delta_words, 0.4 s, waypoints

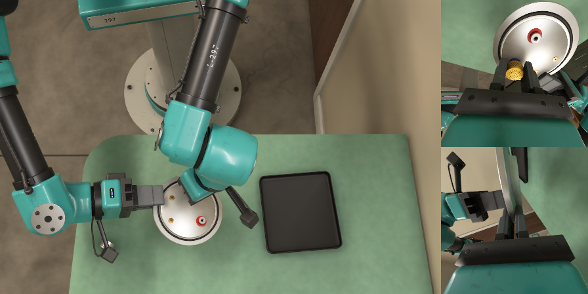R -128 799 194, 95 29 14, -29 96 -3, 8. L -46 793 206, -28 96 -4, -81 -26 -52, 29. Camera 1769, -1 94 35, 100 1 0

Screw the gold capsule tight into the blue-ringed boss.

R up 1 tipaway 0 close 8 L right 0 tipnear 9 cw 30 tipright 1 open 12
